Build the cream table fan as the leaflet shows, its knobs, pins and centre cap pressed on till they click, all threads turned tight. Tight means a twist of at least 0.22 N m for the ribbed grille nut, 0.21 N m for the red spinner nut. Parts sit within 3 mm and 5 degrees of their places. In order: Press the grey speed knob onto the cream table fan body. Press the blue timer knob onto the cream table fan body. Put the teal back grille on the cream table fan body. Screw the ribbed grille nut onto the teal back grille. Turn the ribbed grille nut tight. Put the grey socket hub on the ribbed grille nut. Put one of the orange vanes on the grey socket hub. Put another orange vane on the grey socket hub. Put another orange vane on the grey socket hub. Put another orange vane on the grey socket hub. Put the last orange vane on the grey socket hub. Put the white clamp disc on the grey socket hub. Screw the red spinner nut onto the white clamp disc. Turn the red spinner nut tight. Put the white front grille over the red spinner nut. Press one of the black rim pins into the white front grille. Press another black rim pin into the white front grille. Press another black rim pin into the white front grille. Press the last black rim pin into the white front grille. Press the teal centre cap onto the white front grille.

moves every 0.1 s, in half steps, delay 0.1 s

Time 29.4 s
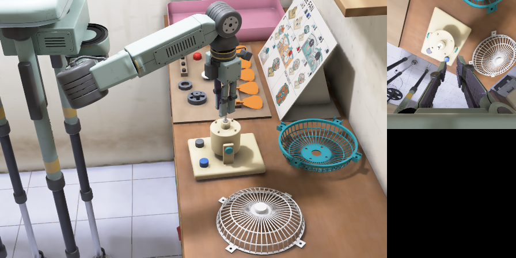C537 R518717569500600500544500410022e438678537

R562522508498578500500
R560532508498574500500e550502514
R560542508498574498500e554524506
R558550508500572498500
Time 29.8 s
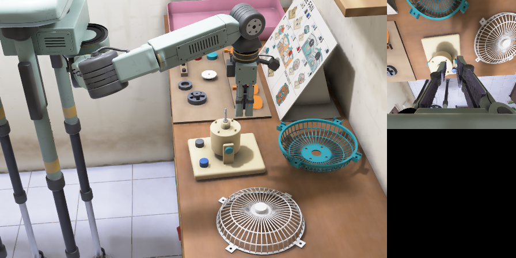C537 R531722571499600500488500401022e450678541

R556556508500572498500
R556558508498570498500
R554562508498566498500e546532510
R552566508500566498500e548550506
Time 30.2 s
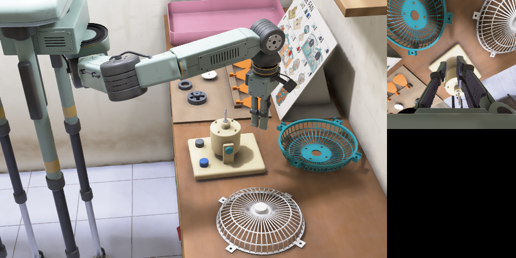C537 R544734572499600500439499421022e460682544

R550570506500564498500e544544508
R544566506500556498500
R534556506500542500500
R522542502500528500500
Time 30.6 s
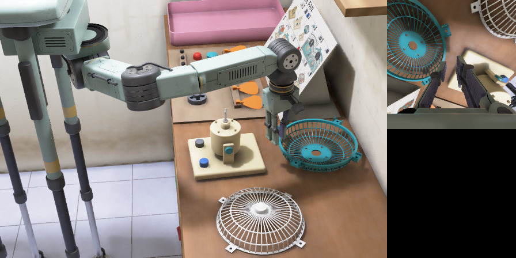C537 R554749574499600500411500455022e469690546

R510522500498514498500
hold
hold
hold
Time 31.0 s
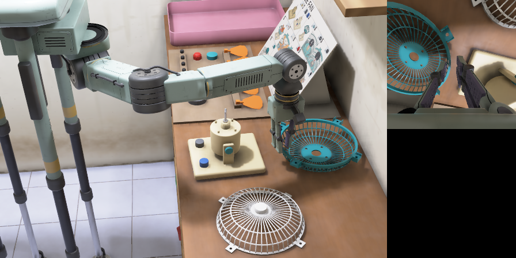C537 R556753574500600499407500464022e470691546

R506502500
R510506498500498500500
R508512498
R502514498
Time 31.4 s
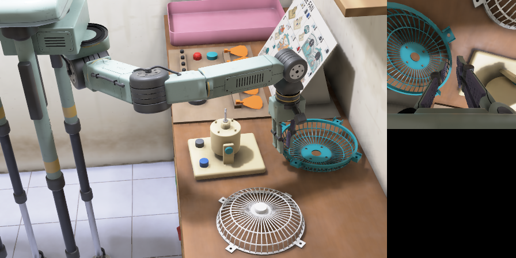C537 R557754574500600500407500463022e471692547

R500514500
R500514500
R500512500
R500508500
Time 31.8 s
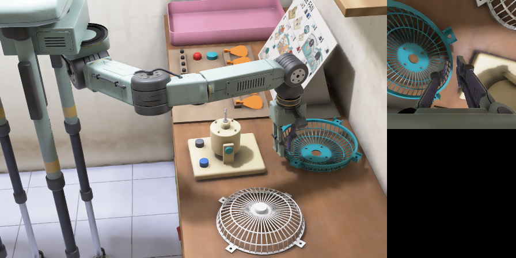C537 R557757574500600499407500463022e471693546

R500504500
hold
R500500500502500500478
R500500500
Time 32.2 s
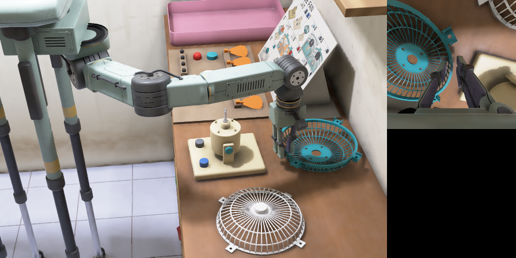C537 R557758574500600500407500463022e471694546

R500500500500500500500
hold
hold
hold
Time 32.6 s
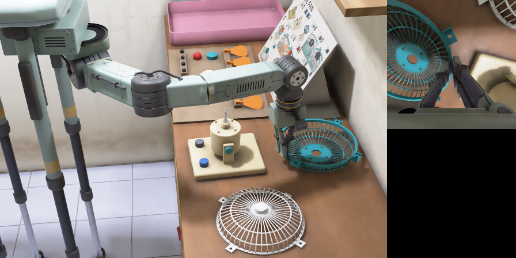C537 R557758574500600500407500463005e471694546

hold
hold
hold
hold
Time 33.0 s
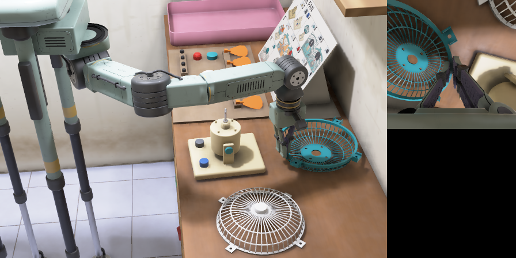C537 R557758574500600500407500463005e471694546

R500476500
R496448500
R480418498
R458402496
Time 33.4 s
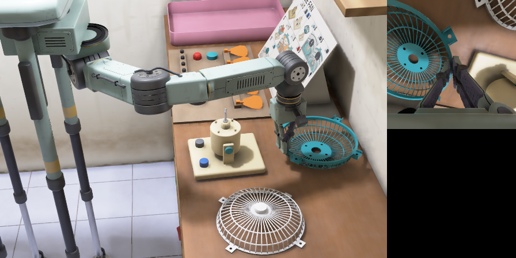C537 R556750574500600500407500463005e469689547

R438398496
R424404496502500498500
R410410494e424476472
R404420492e426494470
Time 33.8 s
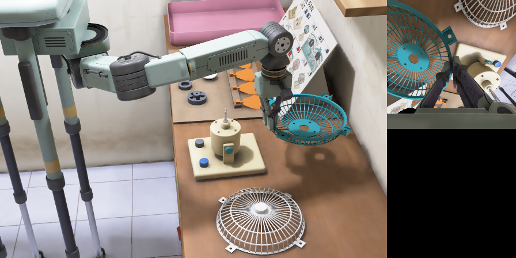C537 R542729573502600500407502463005e454679542

R400428492502498502500e418486476
R394430492502498500500e414488478
R392438492e414500478
R388446492502500500500e416510478
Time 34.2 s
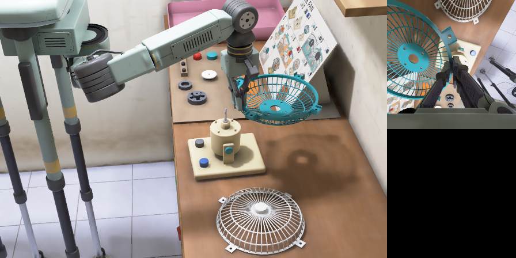C537 R520713571503600500408503462005e435677537

R388458492e410508484
R396476492e404500494
R418500494502498502500e418506496
R448524496502498500500e446520492
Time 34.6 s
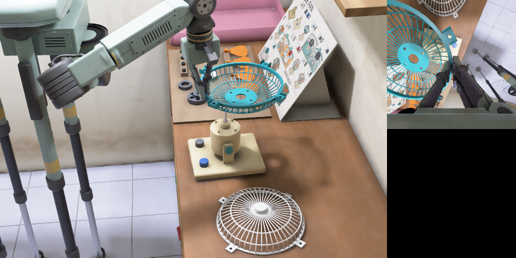C537 R497706570503600501408503462005e416678535

R474554498e468534488
R490574500
R498566500
R500550500
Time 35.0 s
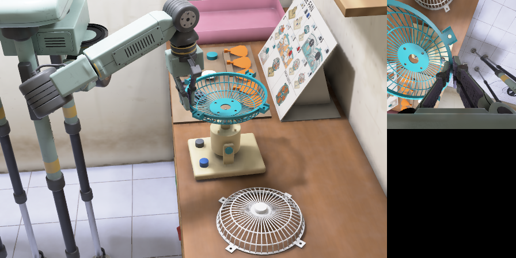C537 R492718570503600501408503461005e411685533

R500526500
R500510500
hold
hold
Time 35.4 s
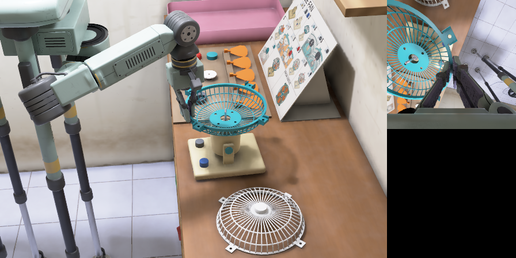C537 R492723569503600501408503461005e411687532

R500506498
R500514498
R502518498
R502516500
